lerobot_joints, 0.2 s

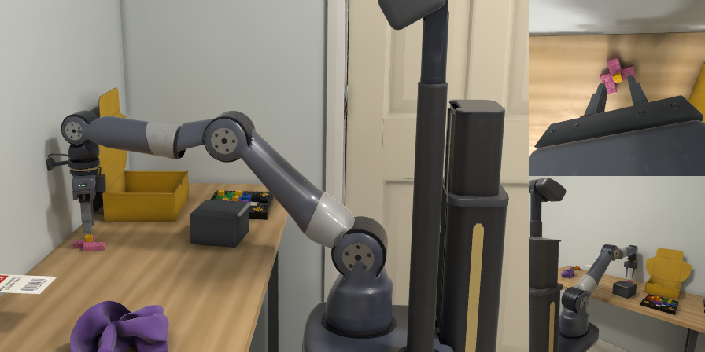R joints 4 55 29 0 96 -20, 678 -43 54, 0 1 -100, 28 -96 0, 40. Torso joints 280. Base. Camera 75 1483 585, 12 -96 -26, -99 -12 -1
{"j1.pos": 4.2, "j2.pos": 54.8, "j3.pos": 28.6, "j4.pos": 0.4, "j5.pos": 96.4, "j6.pos": -20.1, "grip.pos": 36, "t1.pos": 280.4, "forward.pos": 0.0, "left.pos": 0.0, "turn_left.pos": 0.0}

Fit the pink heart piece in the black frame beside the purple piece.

{"j1.pos": 4.3, "j2.pos": 55.0, "j3.pos": 29.3, "j4.pos": 0.3, "j5.pos": 95.6, "j6.pos": -20.5, "grip.pos": 36, "t1.pos": 280.3, "forward.pos": 0.2, "left.pos": -0.1, "turn_left.pos": 0.0}
